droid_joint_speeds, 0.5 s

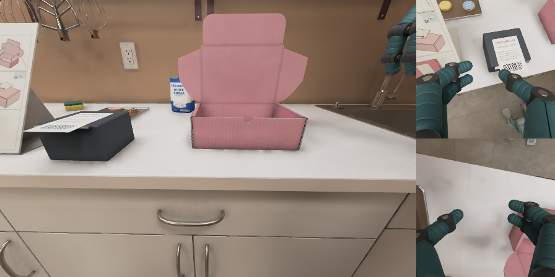R joints 101 85 -80 99 -73 93 116, 448 -354 1078, 0 0 -100, -16 99 0, 65, tips 0 -42 142, 12 41 143, -12 41 143. L joints 132 112 -121 130 -93 45 -63, 441 327 1082, 61 -23 -76, -34 -94 1, 38, tips 0 28 145, 12 -27 146, -12 -27 147. Torso joints 481. Base. Head -3 24. Camera 200 -5 1071, 91 -4 -40, -5 -100 0

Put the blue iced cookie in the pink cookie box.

[0.00, 0.00, 0.00, 0.00, 0.00, 0.00, 0.00, 0.48, 0.000, 0.000, 0.000, 0.000, 0.000, 0.000, 0.000, 0.000, 0.000, 0.00, 0.00, 0.00, 0.00, 0.00, 0.00, 0.00, 0.70, 0.000, 0.000, 0.000, 0.000, 0.000, 0.000, 0.000, 0.000, 0.000, 0.000, 0.023, 0.174, 0.052, 0.00, 0.00]
